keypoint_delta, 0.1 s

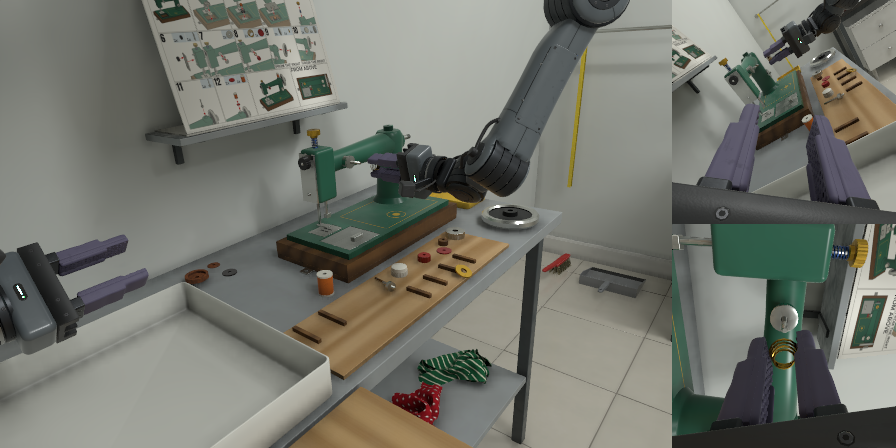R 67 251 952, -74 0 67, -17 -97 -19, 21. L -260 223 492, 68 0 74, 53 69 -49, 38. Base. Camera 449, -3 36 93, 100 7 0

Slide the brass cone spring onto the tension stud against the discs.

R489500506501494501503504503 L500500500
